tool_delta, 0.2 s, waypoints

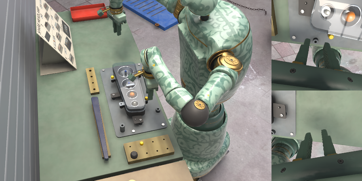R -95 910 1313, 0 100 0, -59 0 81, 22. L 64 943 888, 0 100 0, -16 0 99, 30. Base. Camera 1083, 0 72 69, 100 0 0

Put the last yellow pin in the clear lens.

R500499500500500501500 L542387502501500500500 B500500500
